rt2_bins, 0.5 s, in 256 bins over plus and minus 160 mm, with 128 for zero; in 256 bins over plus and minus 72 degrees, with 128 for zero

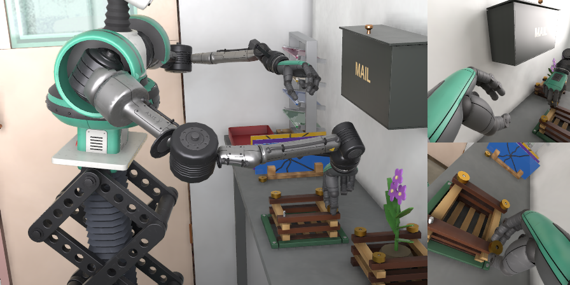R 566 -168 87, 0 0 -100, -2 100 0, 20, tips 15 29 124, 23 64 125, 6 63 126, -10 40 65, -22 39 59. L 519 170 291, 11 -70 -71, -85 30 -43, 32, tips 15 -23 124, 24 -71 125, 6 -70 125, -10 -40 66, -21 -39 59. Base. Camera 402 -1432 641, -8 95 -29, 100 7 -4

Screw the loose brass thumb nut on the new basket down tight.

0 128 129 127 127 128 43 244 128 131 127 128 126 127 127 125 127 128 128 125 129 129 126 128 128 128 128 128 128 170 128 128 128 128 128 128 128 128 128 128 128 128 128 128 128 128 128 128
